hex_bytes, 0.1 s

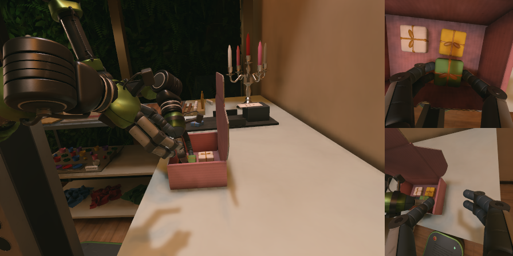R -58 146 399, 64 70 30, 19 23 -95, 54, tips 0 -36 145, 12 35 146, -12 35 146. L -40 283 570, 20 98 0, -2 0 -100, 48, tips 0 32 145, 12 -33 147, -12 -35 146. Base. Camera 331, -3 31 95, 100 8 0

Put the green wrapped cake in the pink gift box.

80080080080080080090E8008008008008008008008008007EC7FD838800800800BC3800800800800800800800800800800800800
